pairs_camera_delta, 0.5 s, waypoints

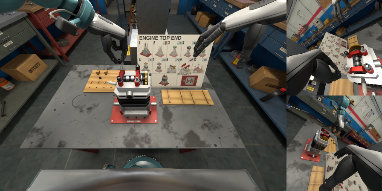R 217 -109 280, 0 58 82, -86 -41 29, 96, tips 16 -12 123, 21 105 124, 4 106 126. L -88 -135 353, 0 57 82, -82 48 -33, 3, tips 16 -33 124, 17 -57 125, 6 -45 63. Base. Head 0 55. Camera 495, 0 -57 -82

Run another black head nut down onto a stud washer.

R: position x=+0 y=+0 z=+0 grip=-1 thumb thumb_x=+0 thumb_y=+0 thumb_z=+1 index index_x=+0 index_y=+1 index_z=+0 middle middle_x=+0 middle_y=+0 middle_z=+0 | L: position x=+12 y=+18 z=-30 rotation rx=-0.4 ry=+2.9 rz=+4.2 grip=-3 thumb thumb_x=+1 thumb_y=-10 thumb_z=-3 index index_x=+1 index_y=+9 index_z=-3 middle middle_x=+0 middle_y=+0 middle_z=+0 | head pan=-0.1 tilt=+0.1
